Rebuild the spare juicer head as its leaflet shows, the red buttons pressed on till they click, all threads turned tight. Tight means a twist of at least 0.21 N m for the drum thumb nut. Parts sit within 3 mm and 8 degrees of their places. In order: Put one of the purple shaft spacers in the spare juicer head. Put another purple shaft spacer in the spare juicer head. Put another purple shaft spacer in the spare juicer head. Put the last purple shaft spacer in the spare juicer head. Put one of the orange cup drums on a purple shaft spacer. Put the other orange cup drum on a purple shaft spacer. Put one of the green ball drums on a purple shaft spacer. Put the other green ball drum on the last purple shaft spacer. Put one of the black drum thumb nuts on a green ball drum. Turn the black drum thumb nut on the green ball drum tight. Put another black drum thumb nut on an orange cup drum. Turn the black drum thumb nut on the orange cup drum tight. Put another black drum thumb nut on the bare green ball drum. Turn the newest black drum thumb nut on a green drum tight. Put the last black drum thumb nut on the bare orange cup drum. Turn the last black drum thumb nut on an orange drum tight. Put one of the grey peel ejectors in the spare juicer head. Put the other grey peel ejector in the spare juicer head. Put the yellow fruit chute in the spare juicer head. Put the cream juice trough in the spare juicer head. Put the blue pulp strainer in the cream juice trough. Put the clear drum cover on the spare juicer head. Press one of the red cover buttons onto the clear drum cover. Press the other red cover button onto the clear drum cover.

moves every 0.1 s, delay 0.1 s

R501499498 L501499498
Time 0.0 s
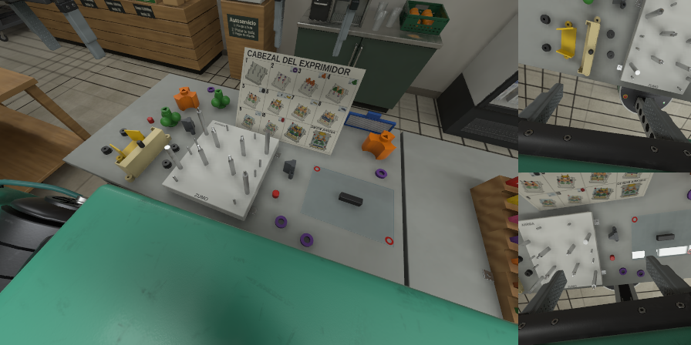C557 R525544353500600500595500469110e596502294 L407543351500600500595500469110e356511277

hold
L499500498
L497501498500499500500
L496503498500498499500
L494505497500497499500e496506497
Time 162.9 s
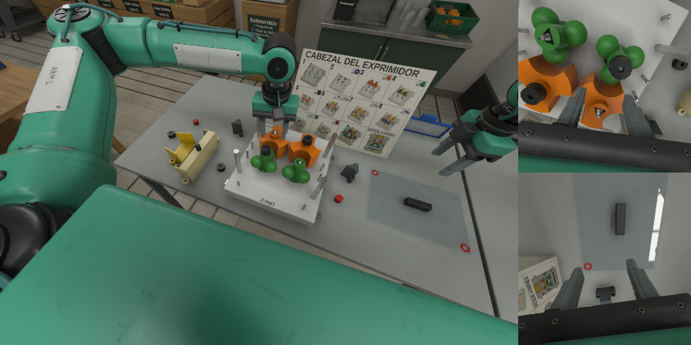C557 R621598319500600500477500403059e658535234 L506600346501600500400501506051e413540349

L453515497500466500500
L454518496500466500500e458508482
L455521496500467501500e461508481
L456522497500468501500e462512479
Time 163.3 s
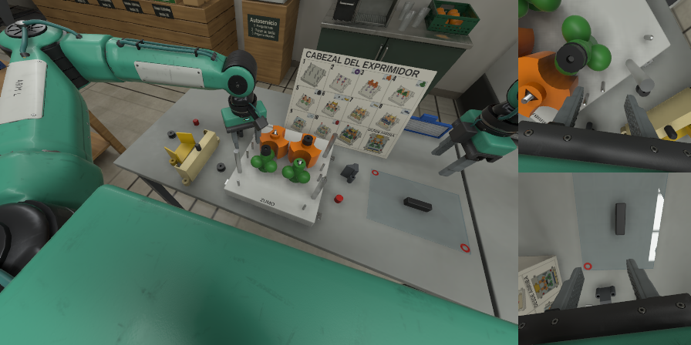C557 R621598319500600500477500403059e658535234 L487608345501600500410501456057e394544341

L457525497499469501500e462514477
L460529497499470501500e467514478
L466531497500475501500
L473532497501480500500
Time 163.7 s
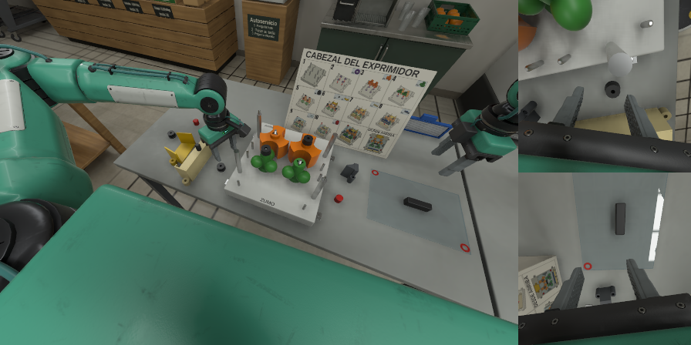C557 R621598320500600500477500403059e658535234 L470621344500600500437500422057e379551331

L483528497500488500500
L492521499500495500500
L497511500500498500500
hold
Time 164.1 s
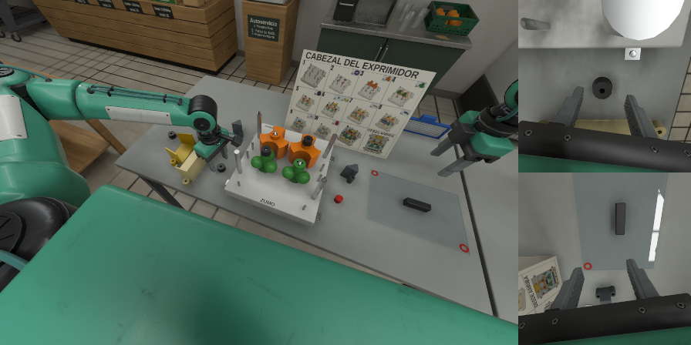C557 R621598319500600500477500403059e658535234 L465631344501600500447500415057e375555328

hold
hold
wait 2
L501500499
hold
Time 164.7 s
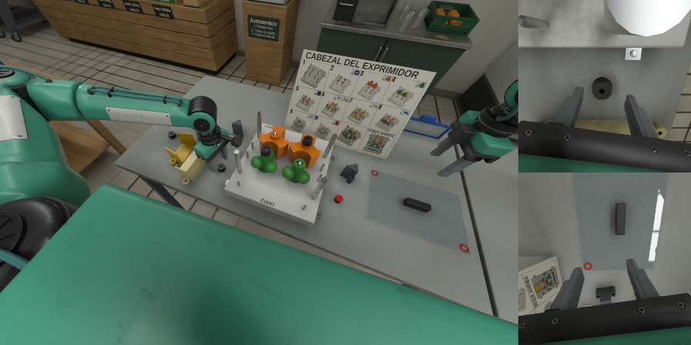C557 R621598319500600500477500403059e658535234 L465631344501600500447500415057e375555328

L500499499
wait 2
L500502500501497501500
L500505501501494501500
L500510501500492500500
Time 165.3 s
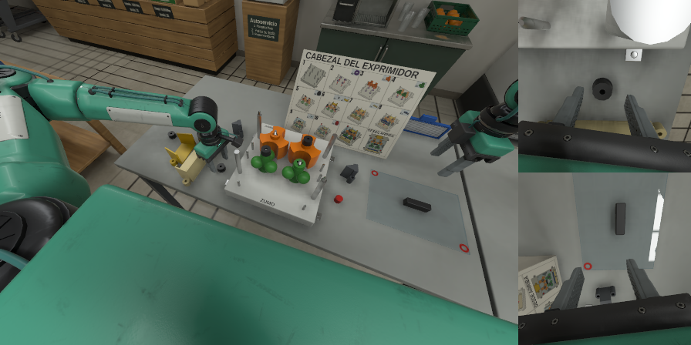C557 R621598319500600500477500403059e658535234 L465632344500600501450500414057e376555329

L500513501500492500500
L500513500
L500511500
L500507500
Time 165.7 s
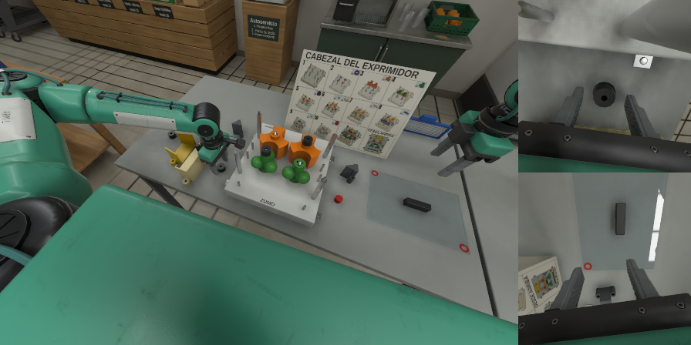C557 R621598319500600500477500403059e658535234 L465637344499600500457500410057e377558330

hold
hold
L499499499500499500460
L499499499500499500460
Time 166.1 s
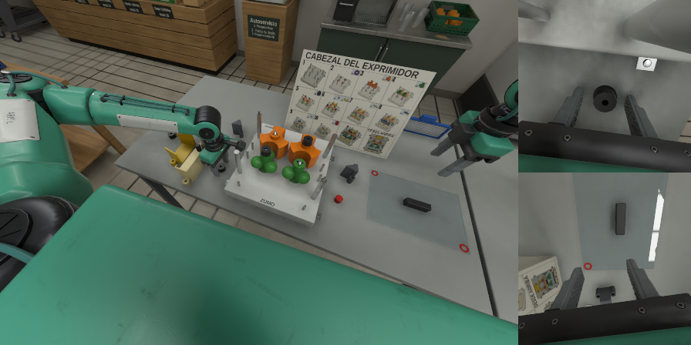C557 R621598319500600500477500403059e658535234 L465639345499600500457500410057e377558330

L500499499500500500460
L500499499501500500472
hold
L499500499500500500500
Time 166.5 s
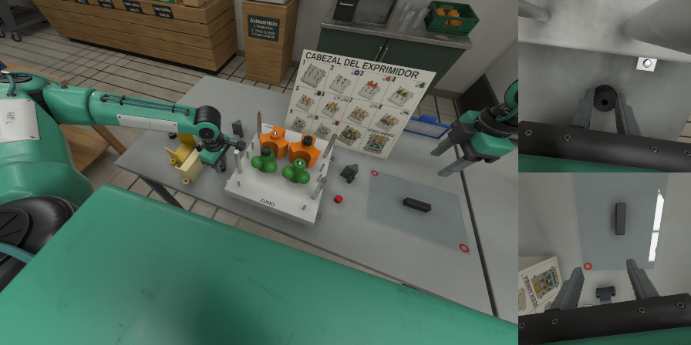C557 R621598319500600500477500403059e658535234 L465639344499600501458501409028e377558330

hold
hold
L500499499
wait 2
L500490499
L500479499e499489500
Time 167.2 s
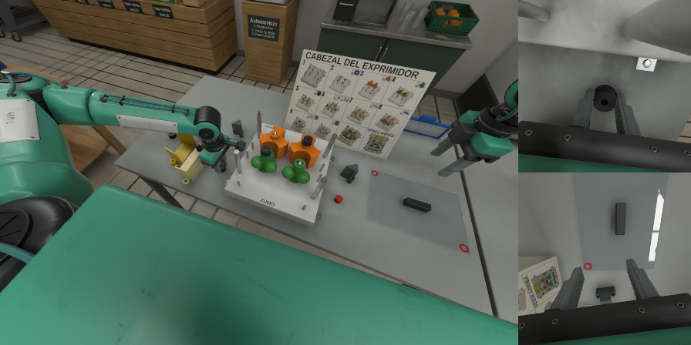C557 R621598319500600500477500403059e658535234 L465637344499600501458501409028e377558330

L501467499500499500500
L503458499500498500500
L506453498500497500500
L509451497500494500500
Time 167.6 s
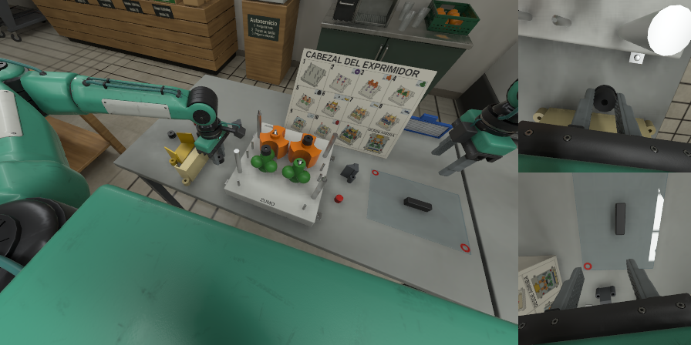C557 R621597319500600500477500403059e658535234 L467620344500600501460501408028e376550329

L514451496500491500500e511480508
L518453494500489500500e516477511
L525457492499485500500
L531461491499480500500
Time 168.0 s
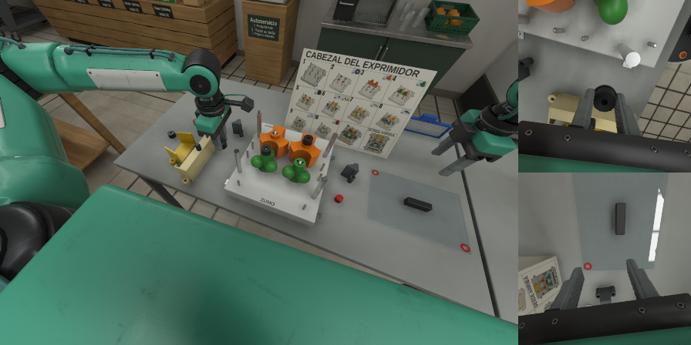C557 R621597319500600500477500403059e658535234 L475599342500600501477501403028e382541333

L537469490500476500500
L541476489500474500500
L544484487500472500500e546479521
L545492487500471500500
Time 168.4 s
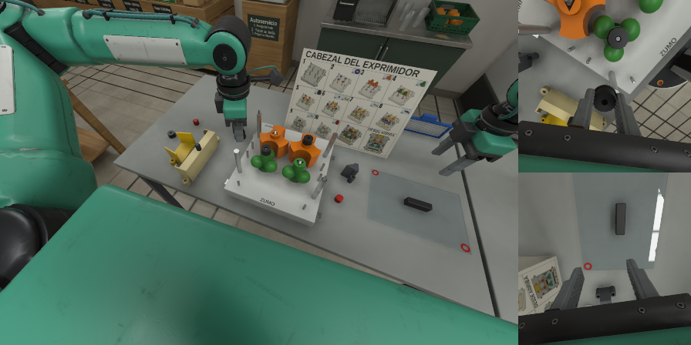C557 R621597319500600500477500403059e658535234 L493588337499600501516501401028e400532343

L544499487500471499500
L544504487500471499500
L544509487500471499500e550493512
L544512488500472499500
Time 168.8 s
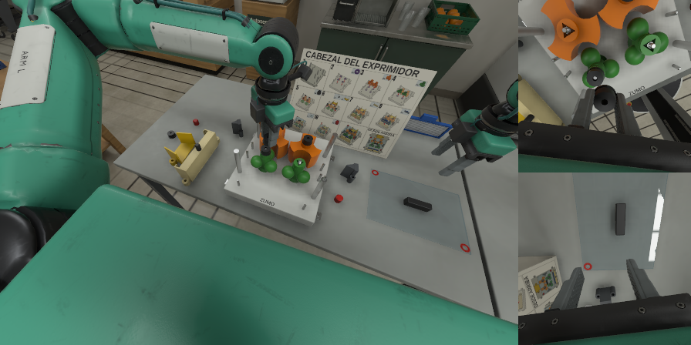C557 R621598319500600500477500403059e658535234 L512590332499600500556501417028e422528349

L542516488501473499500
L538519489501475499500
L528518492500481499500
L516514495500488499500
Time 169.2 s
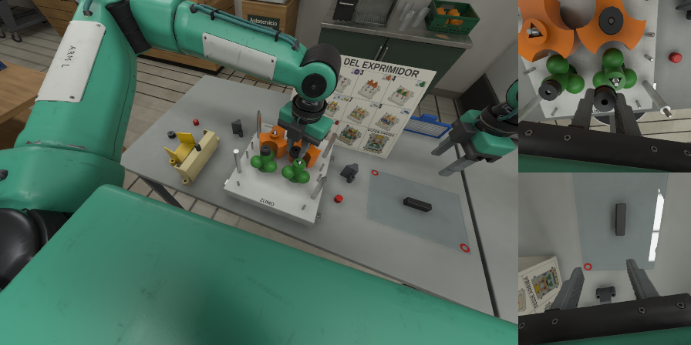C557 R621598319500600500477500403059e658535234 L529598328499600501582501442028e440529352

L506508497500494499500
L500502499
hold
hold
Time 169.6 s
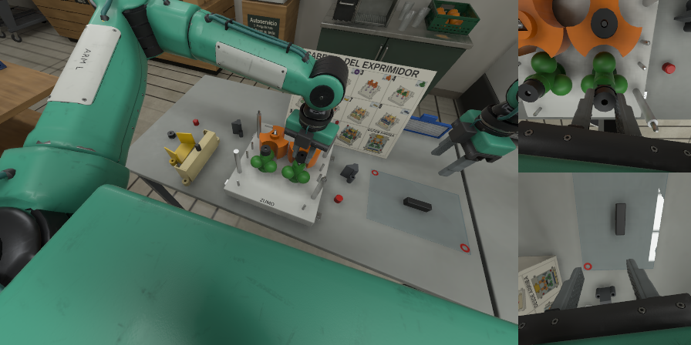C557 R621598319500600500477500403059e658535234 L531600327500600501585501447028e443530352

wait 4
L498499500
hold
hold
hold
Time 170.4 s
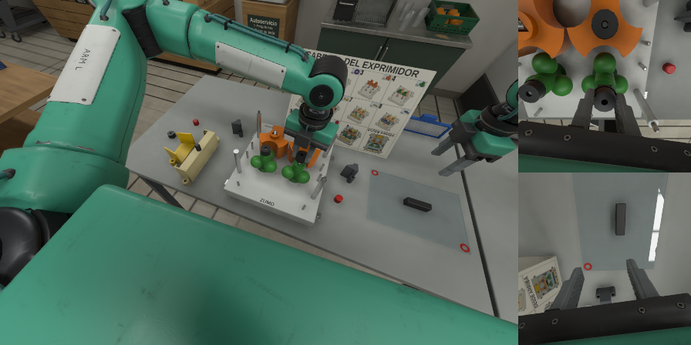C557 R621598319500600500477500403059e658535234 L531600327500600501585501447028e442530352

L499503499
L499507499
L499510499e504502500
L499509499e503502500
L499505499
